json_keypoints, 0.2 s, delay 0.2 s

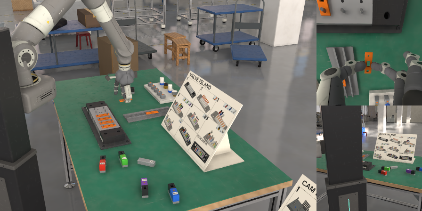R 580 -182 64, 4 3 -100, 76 65 5, 12, tips 0 -21 158, 30 101 173, 0 15 160, -30 106 171. Base. Camera -910 -951 809, 84 33 -42, 37 -93 0
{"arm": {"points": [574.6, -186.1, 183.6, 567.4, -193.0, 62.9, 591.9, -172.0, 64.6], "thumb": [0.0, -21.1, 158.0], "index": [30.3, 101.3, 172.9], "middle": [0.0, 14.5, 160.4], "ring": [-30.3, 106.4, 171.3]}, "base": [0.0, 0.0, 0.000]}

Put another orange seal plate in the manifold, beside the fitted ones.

{"arm": {"points": [486.7, -142.0, 205.5, 483.0, -144.4, 85.1, 497.8, -131.0, 86.1], "thumb": [0.0, -17.0, 155.9], "index": [30.3, 100.9, 173.1], "middle": [0.0, 8.6, 157.5], "ring": [-30.3, 111.5, 167.4]}}
